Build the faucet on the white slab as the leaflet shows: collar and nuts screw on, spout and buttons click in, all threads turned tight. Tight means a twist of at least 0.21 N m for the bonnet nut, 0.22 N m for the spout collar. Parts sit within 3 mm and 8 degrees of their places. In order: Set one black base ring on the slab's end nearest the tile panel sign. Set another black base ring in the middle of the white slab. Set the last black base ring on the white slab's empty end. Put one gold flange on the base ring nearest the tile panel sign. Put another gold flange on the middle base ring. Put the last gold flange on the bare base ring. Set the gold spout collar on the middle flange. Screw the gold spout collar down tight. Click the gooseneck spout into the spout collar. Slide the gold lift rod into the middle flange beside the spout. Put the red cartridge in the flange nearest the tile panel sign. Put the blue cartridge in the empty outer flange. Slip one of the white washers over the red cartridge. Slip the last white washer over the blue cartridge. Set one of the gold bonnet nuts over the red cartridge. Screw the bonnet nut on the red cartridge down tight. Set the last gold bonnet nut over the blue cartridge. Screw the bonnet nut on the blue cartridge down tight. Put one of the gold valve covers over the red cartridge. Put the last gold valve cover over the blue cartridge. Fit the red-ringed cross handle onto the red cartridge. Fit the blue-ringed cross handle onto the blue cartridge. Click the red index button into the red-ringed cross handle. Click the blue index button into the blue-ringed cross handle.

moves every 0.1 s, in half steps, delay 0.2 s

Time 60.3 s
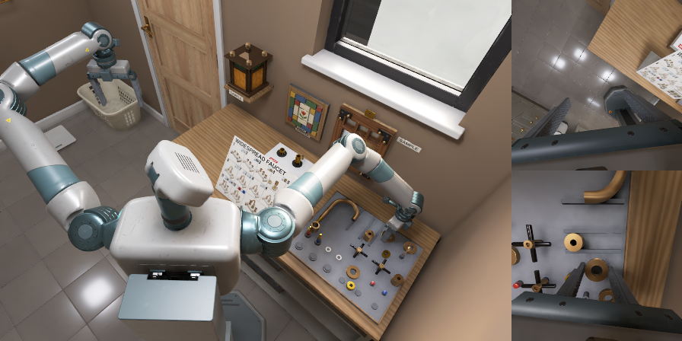C551 R652810412500600500575500566055e584699433 L378696486500600500600500499128e328642418

R402446592500390500500
R398460599500382500500
R395468600499380502500
R394470601499378502500e398456543
R394472601499378502500e400458536
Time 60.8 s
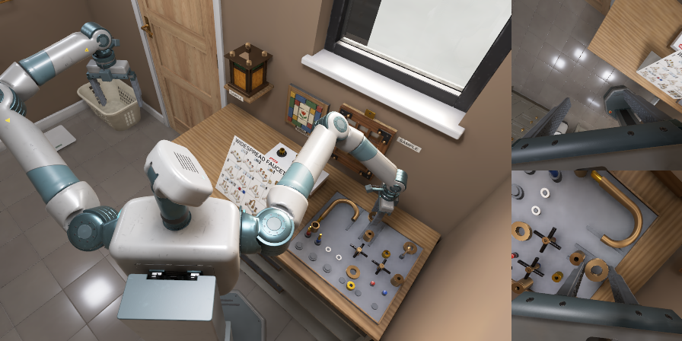C551 R635798429500600500518500598055e568685444 L378696486500600500600500499128e328642418

R394472601500378500500e401456530
R397472601500378500500
R394472601502378501500
R396470603502380501500
R394472601501380503500
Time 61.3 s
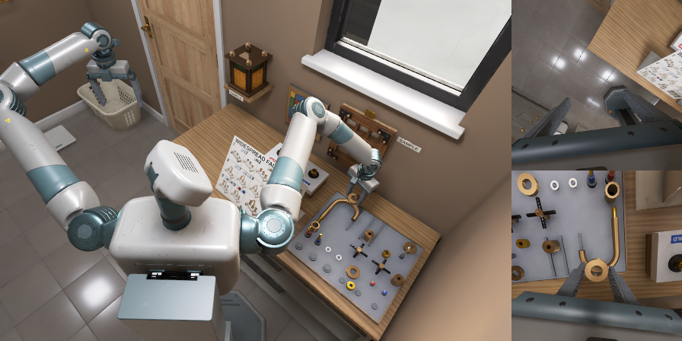C551 R613792451500600500433501574055e544674452 L378696486500600500600500499128e328642418

R397472601502380501500
R397472601500378500500
R397472601500378500500e405496509
R396472603500378500500e408506508
R396472603502378501500e411510506
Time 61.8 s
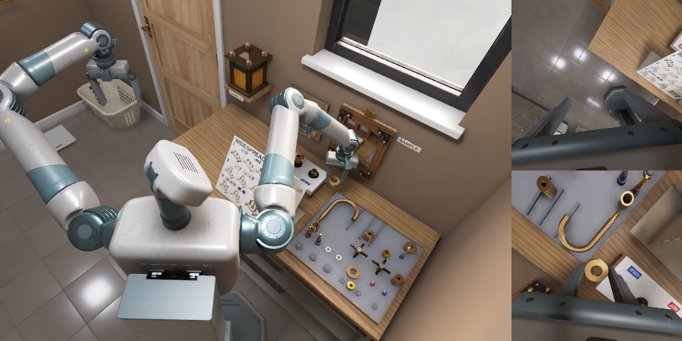C551 R595787470500600500400500509055e530669454 L377696486500600500600500499128e328642418

R394472601501380503500e415518504
R395474600501380503500
R395476600500380500500
R397482601502378501500
R397486601502378501500
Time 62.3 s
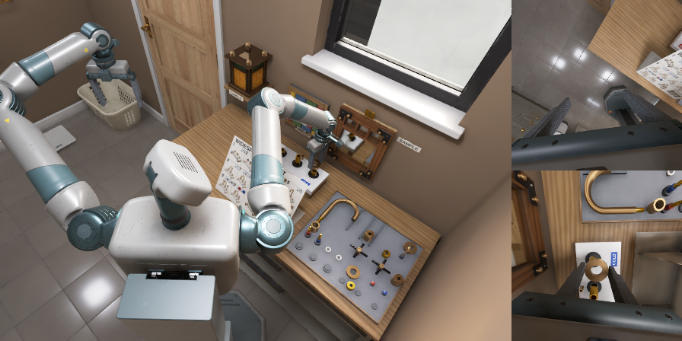C551 R574782491500600500426500432055e512670455 L377696486500600500600500499128e328642418

R400492600502378501500
R397500601502380501500
R400512600502380501500
R402528597502386501500
R420548580502404501500
